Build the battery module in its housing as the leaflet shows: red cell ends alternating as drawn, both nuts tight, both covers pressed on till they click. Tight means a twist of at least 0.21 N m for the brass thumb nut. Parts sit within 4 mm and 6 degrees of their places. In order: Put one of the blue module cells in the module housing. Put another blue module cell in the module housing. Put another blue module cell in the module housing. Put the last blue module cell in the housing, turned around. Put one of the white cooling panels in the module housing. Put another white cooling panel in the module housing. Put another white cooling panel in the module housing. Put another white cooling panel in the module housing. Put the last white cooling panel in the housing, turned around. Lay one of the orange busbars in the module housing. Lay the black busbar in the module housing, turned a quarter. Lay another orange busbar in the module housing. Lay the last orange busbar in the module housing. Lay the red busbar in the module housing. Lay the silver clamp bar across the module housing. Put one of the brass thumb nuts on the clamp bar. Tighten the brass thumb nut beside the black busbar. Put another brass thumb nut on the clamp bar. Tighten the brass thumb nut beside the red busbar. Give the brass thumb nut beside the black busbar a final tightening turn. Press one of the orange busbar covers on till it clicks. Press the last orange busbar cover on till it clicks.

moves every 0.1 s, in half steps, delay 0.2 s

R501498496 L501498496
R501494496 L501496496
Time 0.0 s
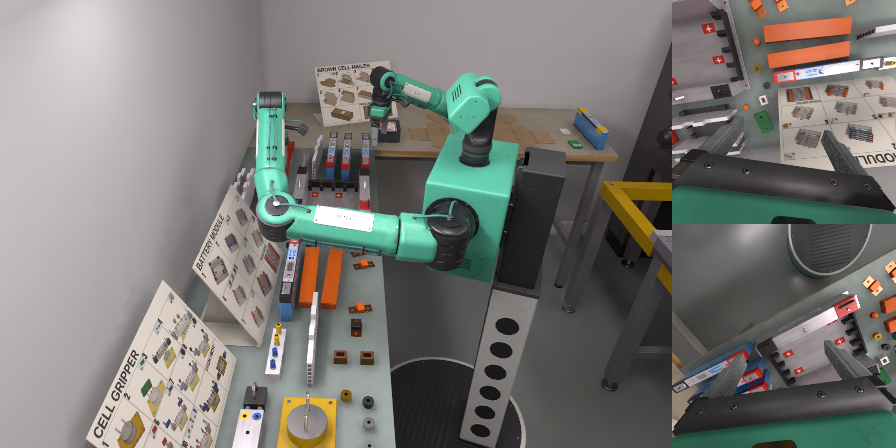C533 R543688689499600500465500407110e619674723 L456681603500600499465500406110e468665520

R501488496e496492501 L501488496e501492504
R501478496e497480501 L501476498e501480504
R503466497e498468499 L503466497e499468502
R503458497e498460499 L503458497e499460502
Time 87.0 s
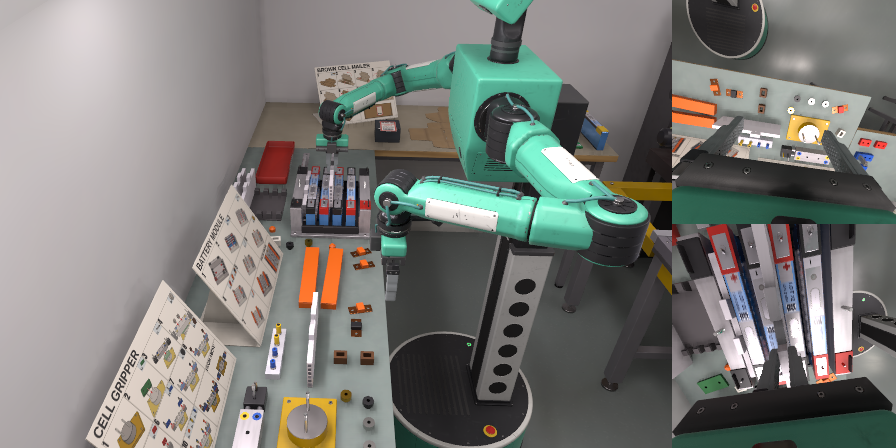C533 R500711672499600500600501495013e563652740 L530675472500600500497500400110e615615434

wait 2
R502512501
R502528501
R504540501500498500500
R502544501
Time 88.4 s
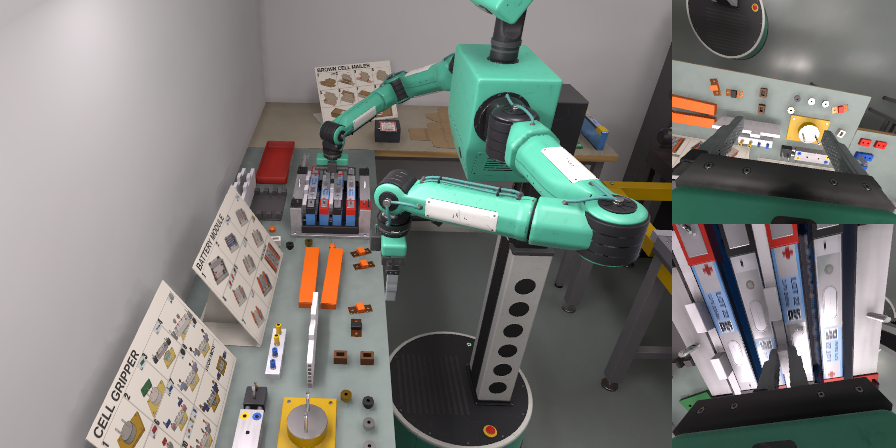C533 R500730672499600499600501495013e564658738 L530675472500600500497500400110e615615434

hold
hold
R502498501500500500500
hold
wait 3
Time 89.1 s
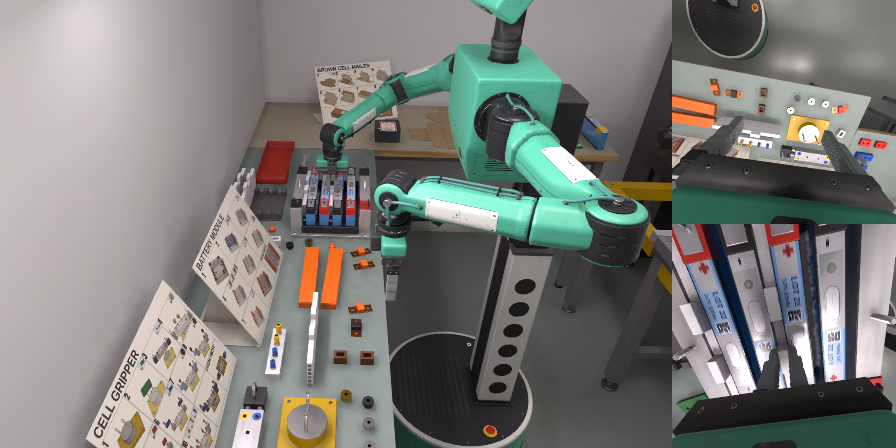C533 R500731672499600500600501495013e564659737 L530675472500600500497500400110e615615434

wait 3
R502498501500500500515 L501500504500502500493
R502500501500500500513 L487512515500516500500
R504502501498500499500 L472530529500532500487
L454548544500548500500
R501496503 L441558556499562502487
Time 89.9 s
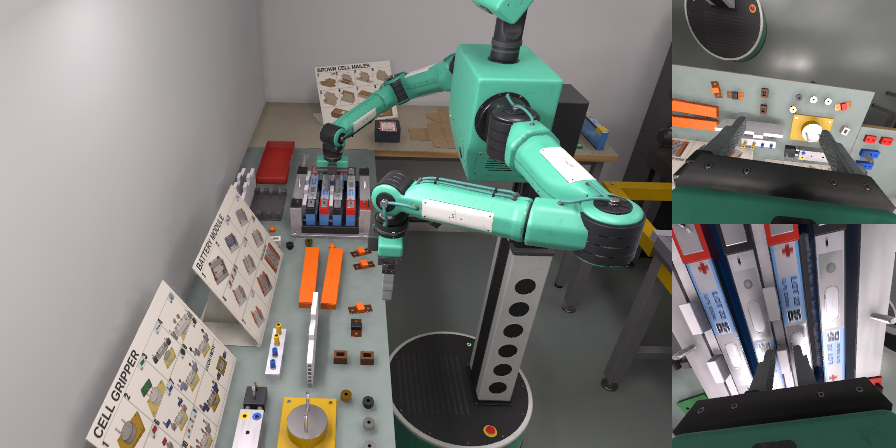C533 R500731672499600499600501495026e564659737 L527678475500600500486500401090e610615434

R500472500 L435564563499568502500
R503444503 L436564561499568502487
R514416515 L436564561499568502500
R527404532 L438564562502570501487
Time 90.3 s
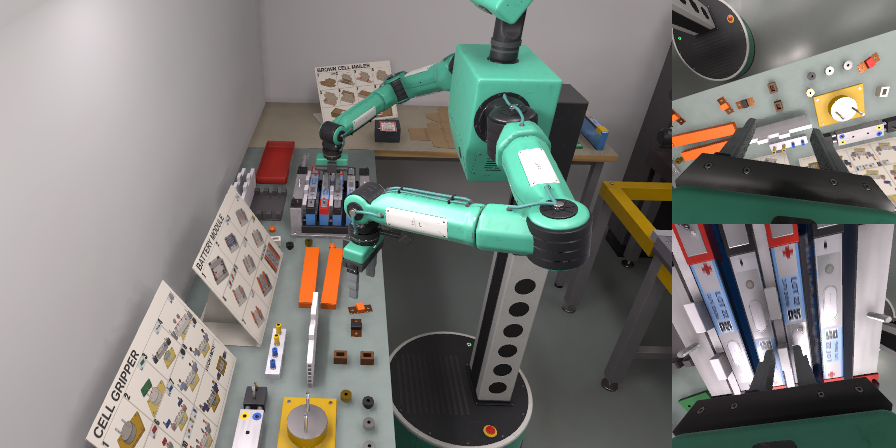C533 R500726672499600499600500495026e564657739 L513692487500600500442500419064e588618435

R541402554 L437566563502570501500e389524535
R551414568 L436564561499568502488
R558422578 L436560559499566504500
R562430581 L441558556499562502493
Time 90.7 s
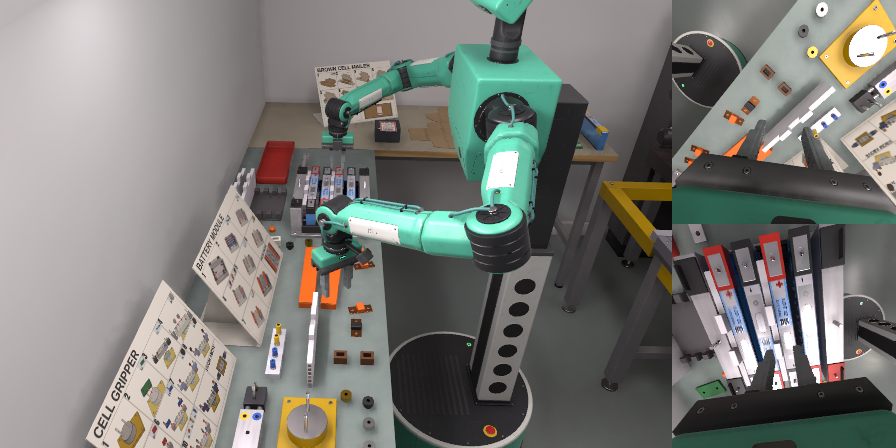C533 R506709680499600499600501496026e570648745 L501704498501600501412501452041e572622439

R565434583 L451550547499554502500
R564436582 L461538536501542503497
R565436583501500498500 L475526523501528503500
R565436583 L485514514499518502500
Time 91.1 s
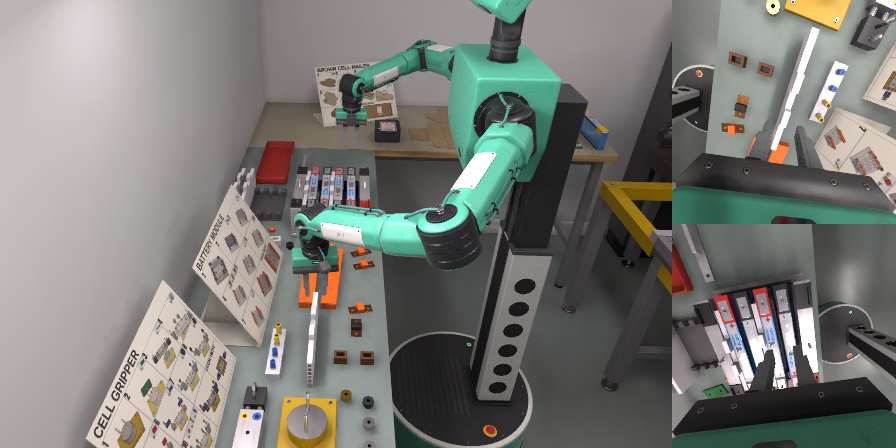C533 R520692700499600499600501496026e593628757 L488717509501600500400501496029e551629449

R562440579 L494506504
R558444572 L500500500500502500500
R550452561e572448492
R539462549e554468490
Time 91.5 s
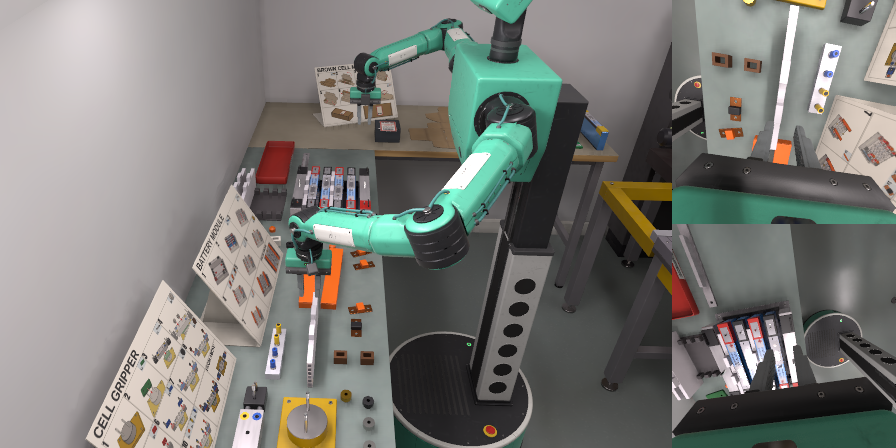C533 R533680717499600500600501496026e615609758 L486720511500600500400500505029e548631452

R527474534e539476492
R518484521 Le495498503
R508492509
hold
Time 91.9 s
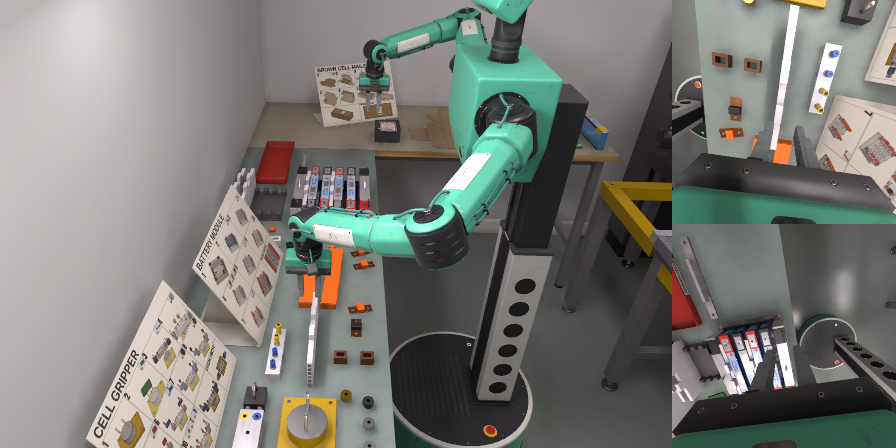C533 R539674725500600500600500496026e625603756 L486720511500600500400500504029e548631452

R503500499
hold
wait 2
R503498497
hold
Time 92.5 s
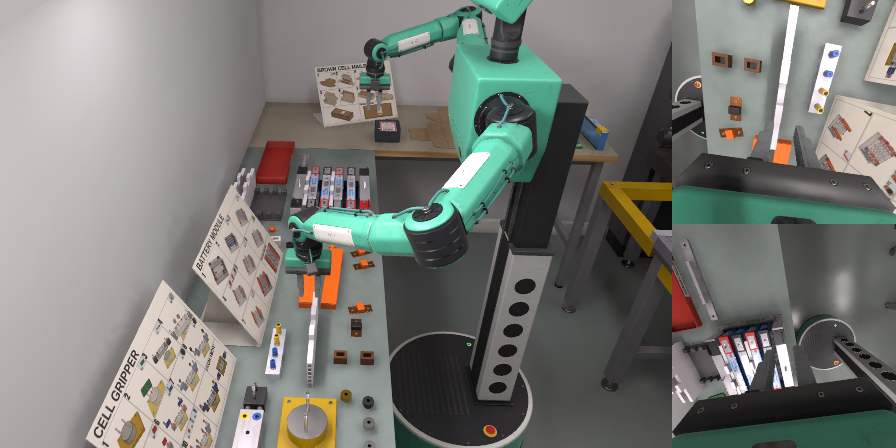C533 R539674725500600500600500496026e625602756 L486719511500600500400500504029e548630452

hold
hold
L509518492500498500500
L516540489501496503500
L516548489501496503500
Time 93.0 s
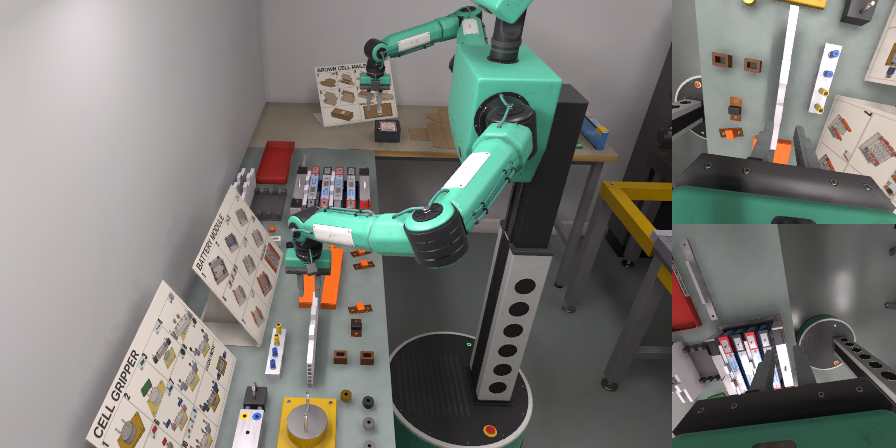C533 R539674725500600500600500496026e625602756 L486720511500600500400500504029e548630452

L513544492
L506536496500498500500
L503532499
L502524501
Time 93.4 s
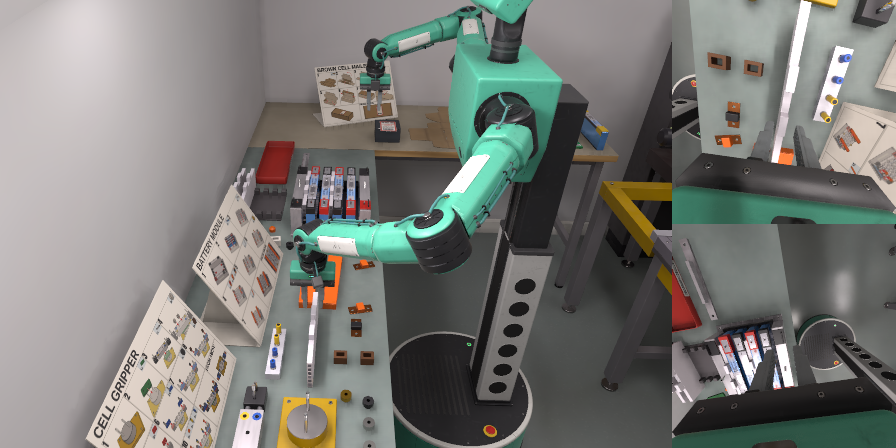C533 R539674725500600500600500496026e625602756 L488728509499600500400499502029e549633451

L504518501
L503508499
hold
hold
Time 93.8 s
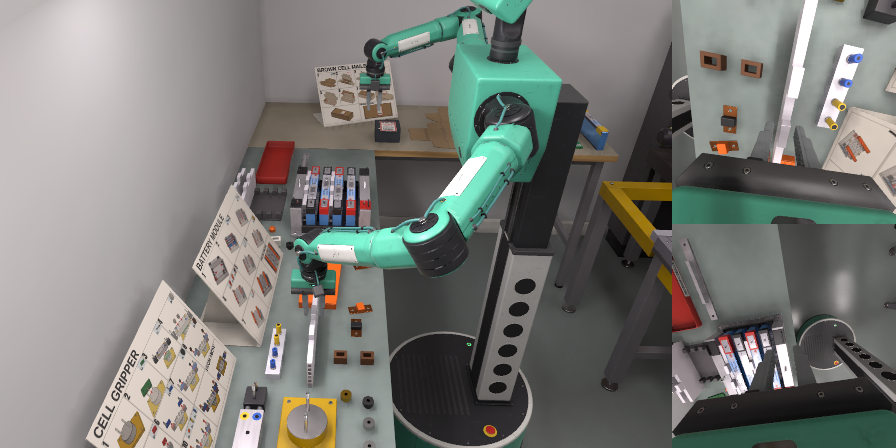C533 R539674725500600500600500496026e625602756 L488735509500600500400500501029e548636453

L503498499500500500471
hold
L500498500
hold
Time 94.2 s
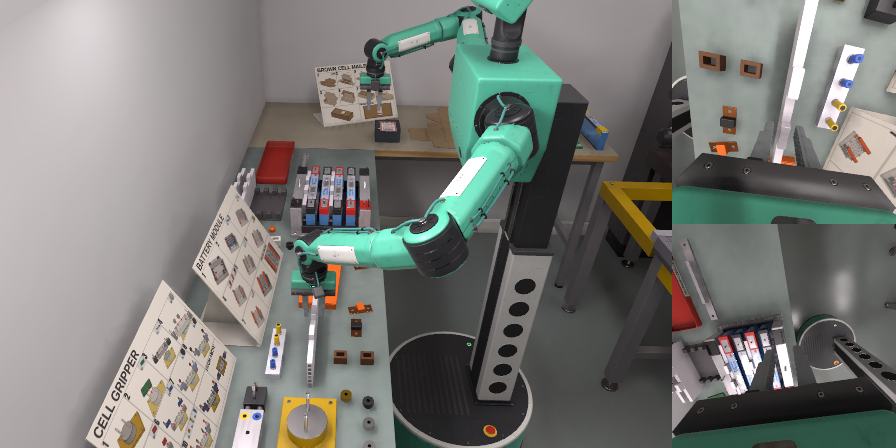C533 R539674725500600500600500496026e625602756 L488735509500600500400500501021e548636453

hold
hold
L503498499
L503492499
L503468499
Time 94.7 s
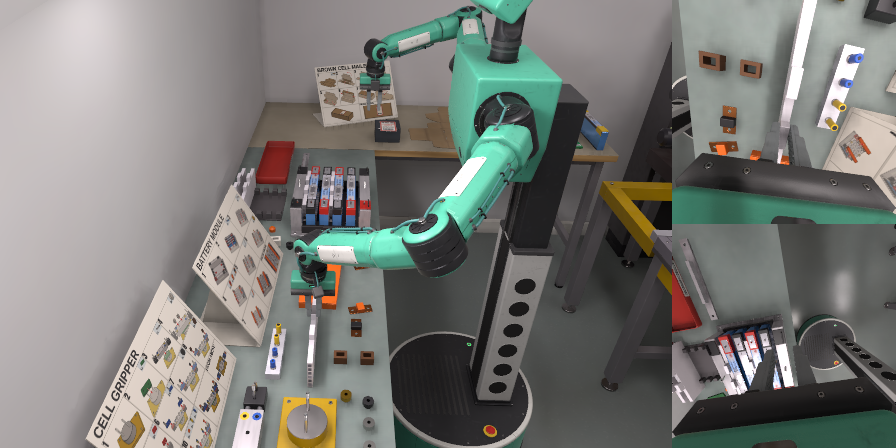C533 R539674725500600500600500496026e625602756 L488735509500600500400500501013e548636453

L502438501e506470489
L503406503
L506386506
L510378522
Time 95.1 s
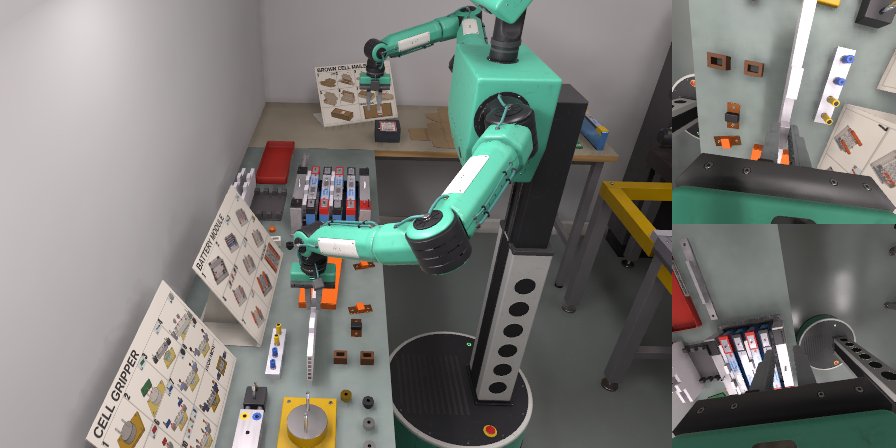C533 R539674725500600500600500496026e625602756 L488726509500600500400500501013e549633451

L515384543
L525410571500502500500e475472513
L532436595
L538462607
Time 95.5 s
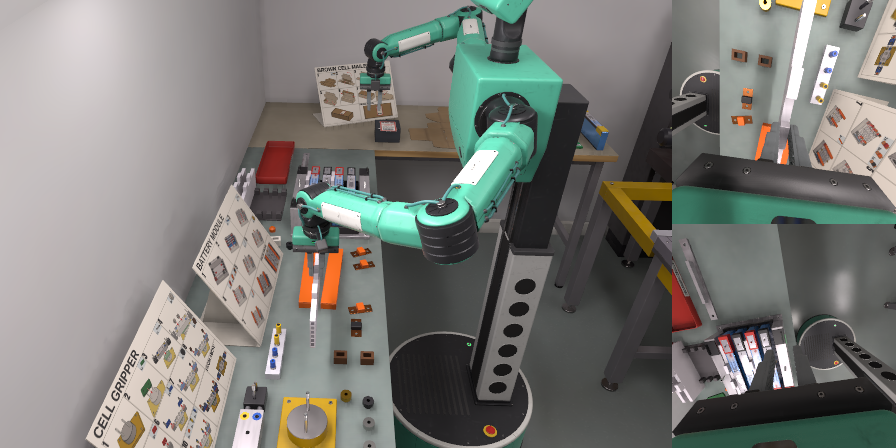C533 R539674725500600500600500496026e625603756 L491700518499600501400499502013e550624449

L540476614500502500500
L541484612
L539484605501502498500e433506562
L533486591e439500562
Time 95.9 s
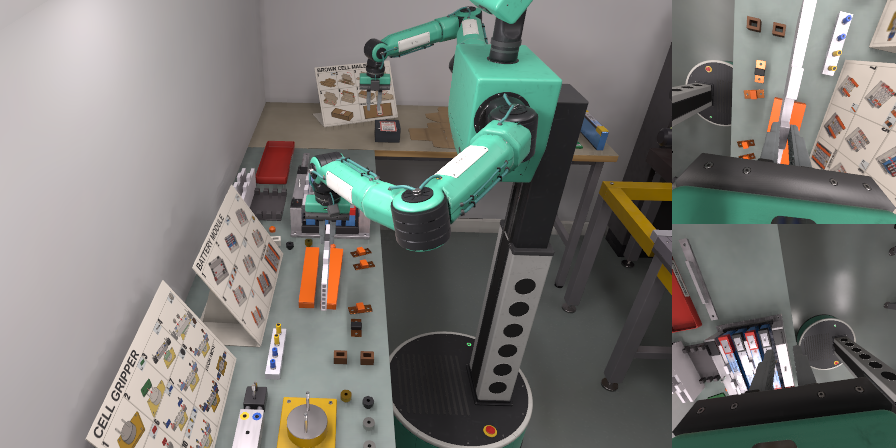C533 R539674725500600500600500496026e625603756 L498695542499600500400499502013e537624459

L526488569
L520492549
L514494528
L509496511
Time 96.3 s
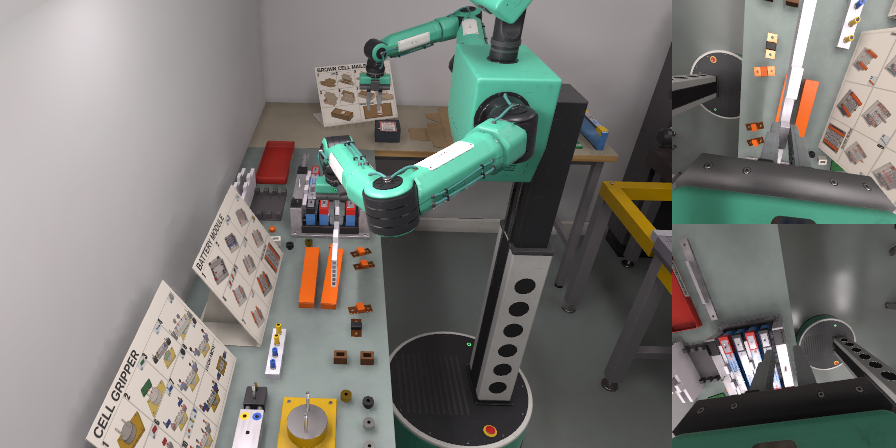C533 R539674725500600500600500496026e625603756 L503692558500600500400500503013e529625468

hold
hold
hold
hold
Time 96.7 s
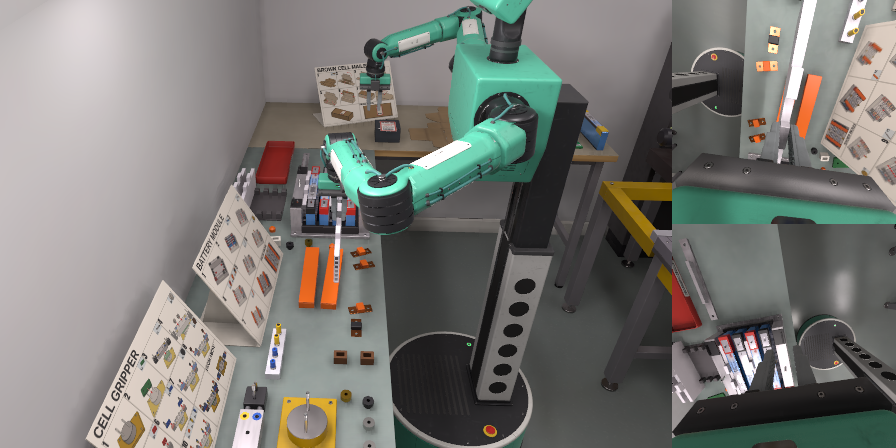C533 R539674725500600500600500496026e625603756 L504692560500600500400500503013e526625471

B500494500
B500484500
B500473500
B499463500
B499454500
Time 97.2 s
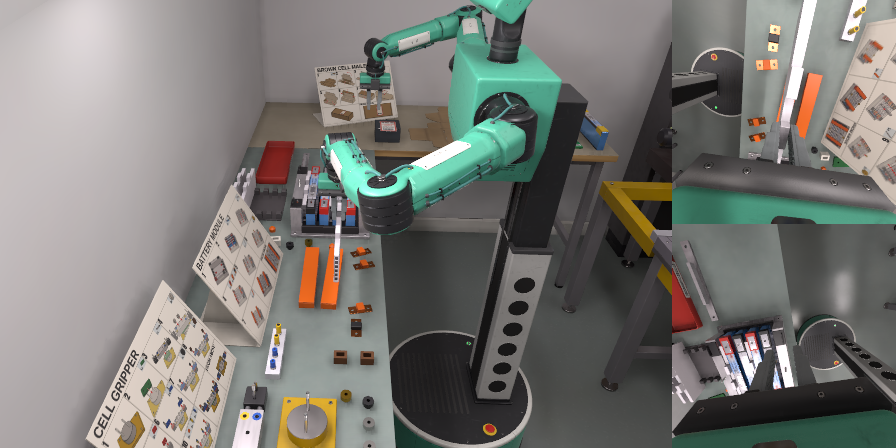C533 R539673728500600501600500496026e625603763 L504692563500600501400500503013e527625477

B499445500
B499440500
B499437500
B499435500
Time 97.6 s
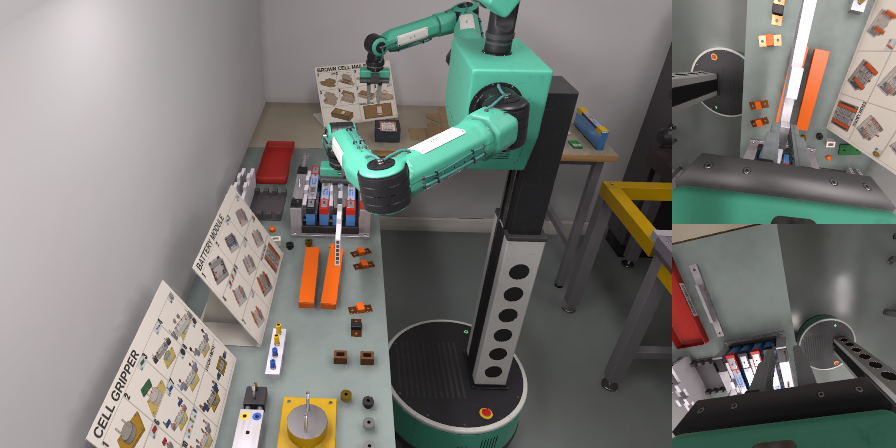C533 R540674746500600500600500496026e626602778 L505692582500600501400500503013e527625492

B499435500
B499439500
B499443500
B499449500
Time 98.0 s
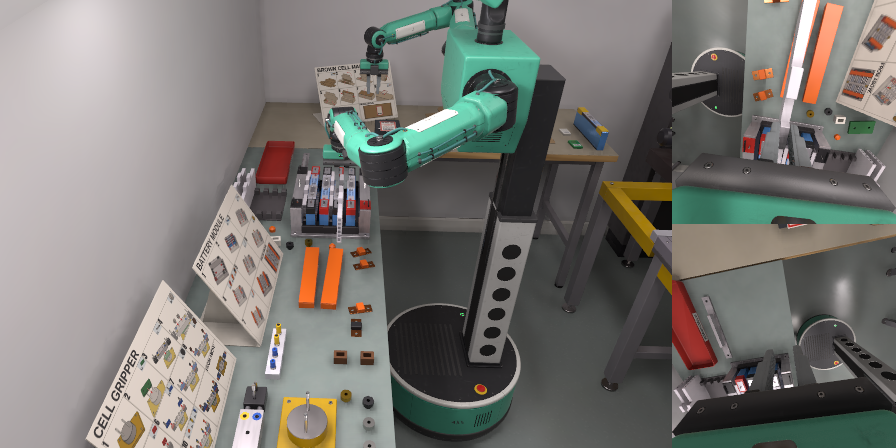C533 R541674778500600500600500496026e628603812 L507692613500600500400500503013e529625526

B499458500
B500468500
B500478500
B500489500
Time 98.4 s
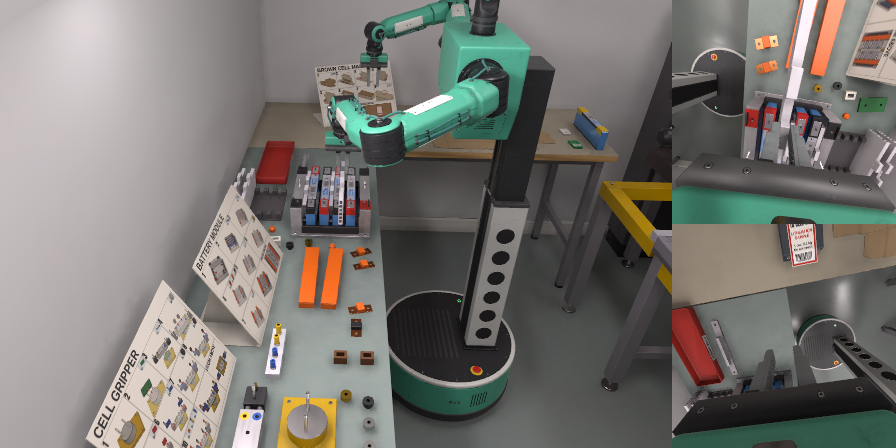C533 R543674796500600500600500496026e629603827 L508692632500600500400500503013e530625541

hold
hold
hold
hold
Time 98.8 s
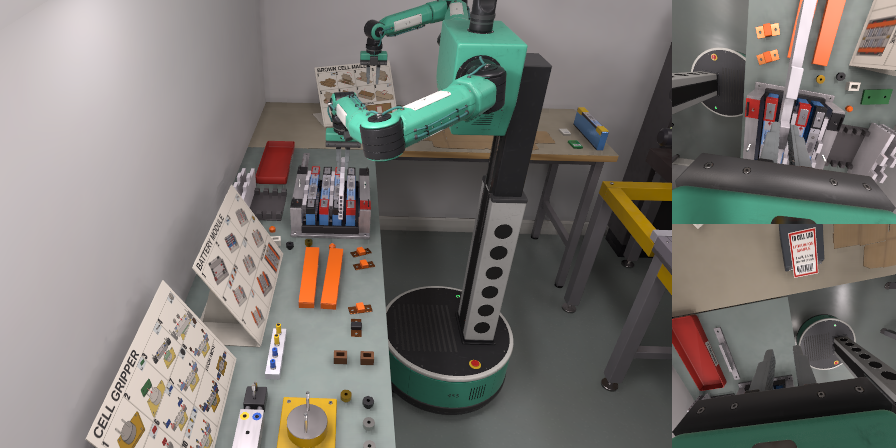C533 R543674801500600500600500496026e629603833 L508692637500600500400500503013e531625547

hold
L508480520
L516466541
L527468572
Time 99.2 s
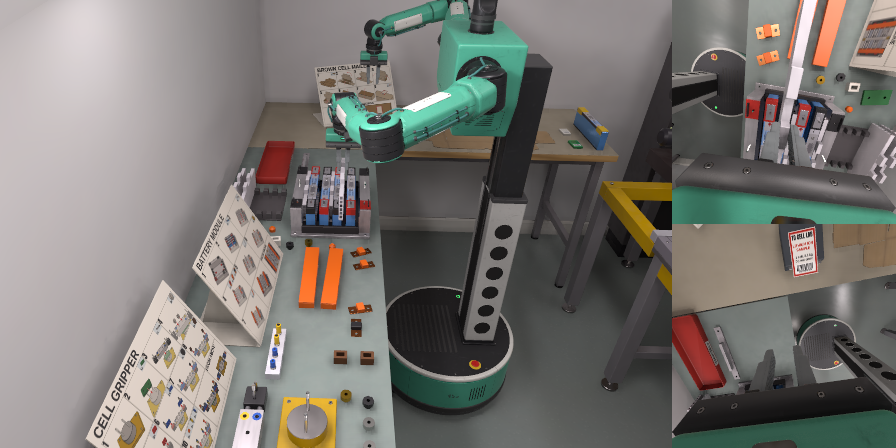C533 R543674802500600500600500496026e629603833 L508692637500600500400500503013e530625547

L537478599500502500500
L540486616e439502608
L540496616e446504619
L540506614500502500500e455514618
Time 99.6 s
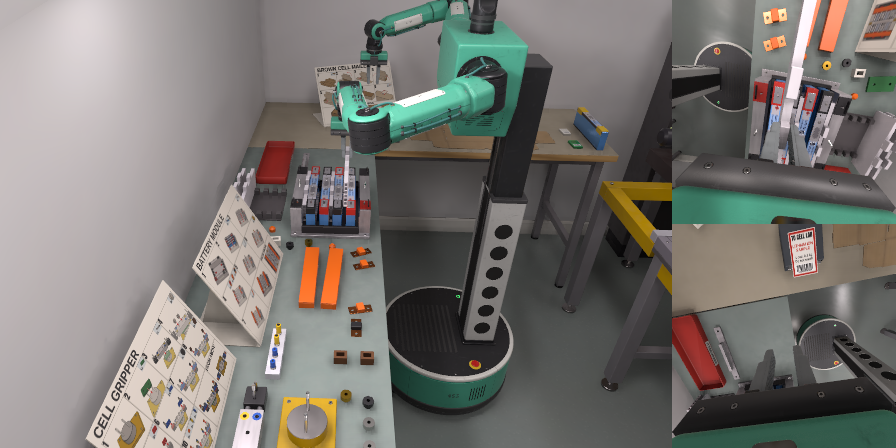C533 R543674801500600500600500496026e629603833 L514686655500600500400500504013e518624566

L540518610e464522621
L532534588e478530598
L524544561e490532568
R502496494 L515544530e498528539
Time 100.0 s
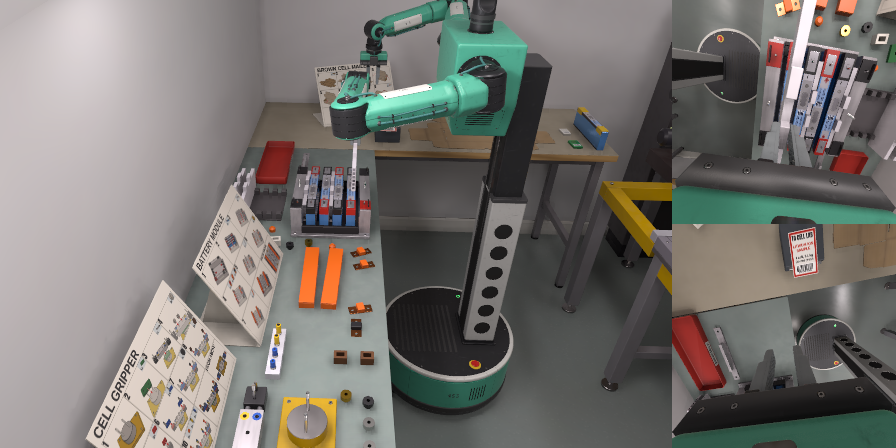C533 R543674802500600500600500496026e629603833 L520688677500600500400500505013e511627585

L508536509
L503520499
hold
L503498499
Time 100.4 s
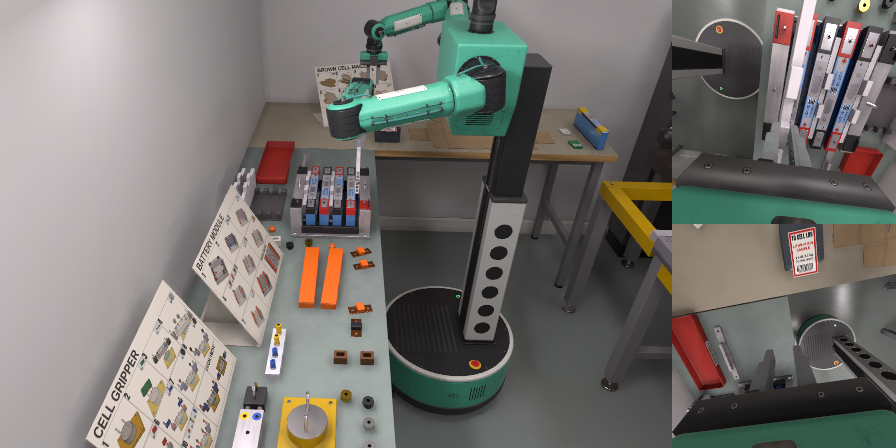C533 R543674801500600500600500496026e629603833 L523698686500600500400500505013e510633594

hold
hold
hold
hold
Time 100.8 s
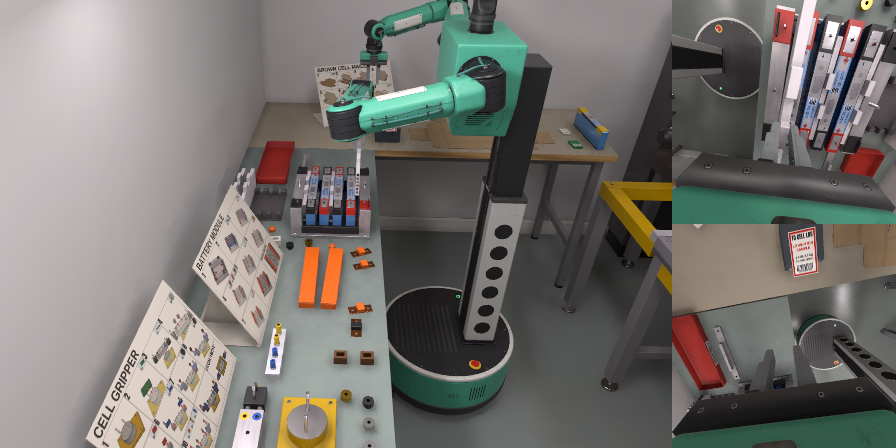C533 R543674801500600500600500496026e629603833 L524699686500600500400500505013e510633595

hold
L501496496
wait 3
L503516497
L504534495497496501500
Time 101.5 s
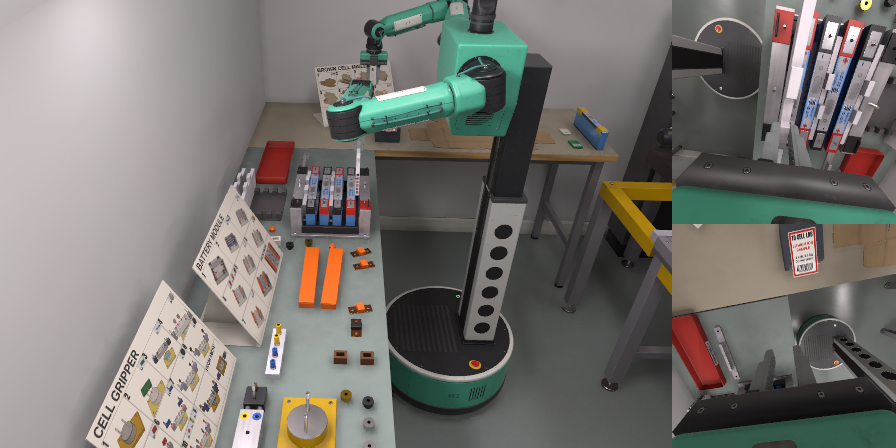C533 R543674801500600500600500496026e629603833 L523698686500600500400500505013e510633594

L504538495
L503526499
L503514499
hold
